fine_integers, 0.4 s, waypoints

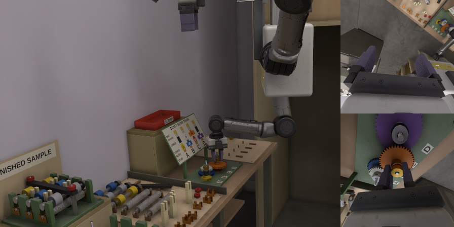R 307 -158 76, 0 0 -100, -94 -33 0, 25. L 327 461 729, 0 0 -100, 0 -100 0, 94. Base. Camera 173 1678 756, 18 -95 -23, -98 -17 -7
30684,-15777,7609,25648,-18133,-20,2519,32727,46141,72934,31409,5,3,9400,0,0,0

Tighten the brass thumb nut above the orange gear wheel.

30671,-15796,7628,25703,-18054,-20,3619,32713,46126,72927,31404,10,-6,9400,0,6,0
